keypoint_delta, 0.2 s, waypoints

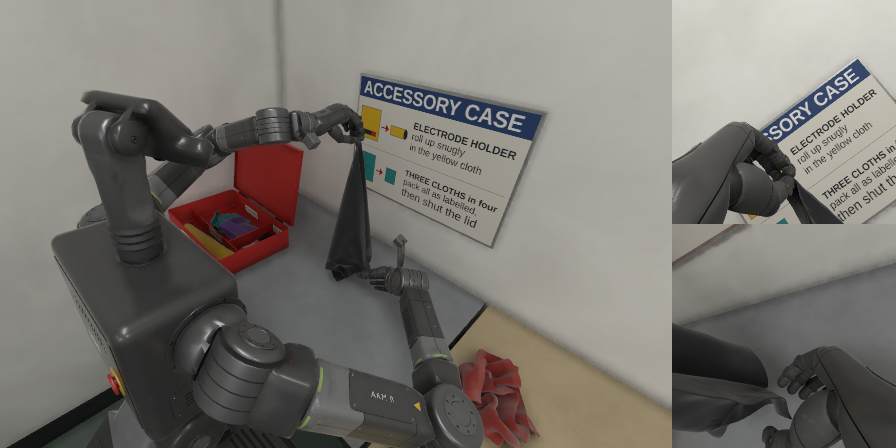R 125 652 722, -73 49 47, 67 42 61, 46, tips 15 17 124, 21 77 126, 4 77 125, -13 78 122, -28 80 110. L 66 268 792, 61 67 42, -56 74 -38, 0, tips 15 -46 121, 21 -56 125, 4 -56 124, -13 -53 122, -27 -55 109. Base. Camera 1559, 3 55 83, 100 -5 0

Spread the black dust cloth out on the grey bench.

R501500500503501503497497497t500501500i500500500m500499500r500497500l500498500 L501500500t502491496i499508497m500502499r500499500l500499500 B499500500
